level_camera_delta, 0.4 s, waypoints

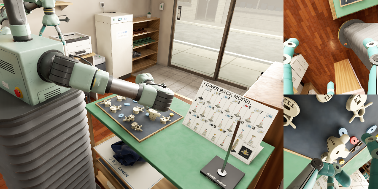R 74 681 1015, 19 95 26, 56 -33 76, 107, tips 0 27 97, 68 40 147, -68 39 147. L -511 324 1198, 0 100 0, 82 0 -57, 142, tips 0 82 147, 71 -41 147, -71 -41 147. Base. Camera 778, 2 49 87, 100 -3 0

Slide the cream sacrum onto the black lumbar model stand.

R500506501500500500501t500501501i500500500m500500500 L500500501500500500500 B500500500
